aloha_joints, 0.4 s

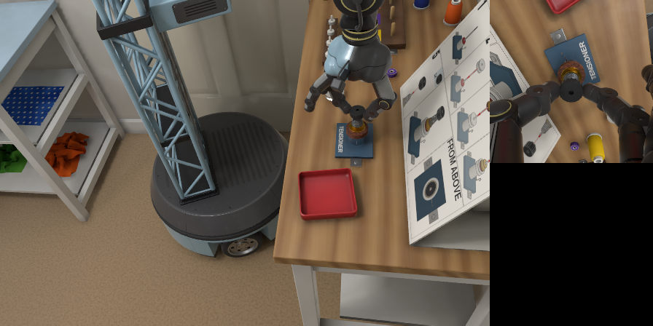R joints 101 43 51 108 -44 50 -160, 340 -566 103, 0 0 -100, -67 74 0, 26, tips 0 -26 175, 30 94 176, 0 23 178, -30 94 176. Torso joints 523. Camera 74 -1185 767, 1 65 -76, 96 -22 -17
[1.769, 0.755, 0.892, 1.886, -0.764, 0.880, -2.795, 0.17, 0.000, -0.026, 0.175, 0.030, 0.094, 0.176, 0.000, 0.023, 0.178, -0.030, 0.094, 0.176, 0.523]

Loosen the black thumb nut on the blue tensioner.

[1.761, 0.750, 0.882, 1.884, -0.752, 0.880, -2.756, 0.19, 0.000, -0.028, 0.176, 0.030, 0.094, 0.176, 0.000, 0.025, 0.178, -0.030, 0.094, 0.176, 0.523]
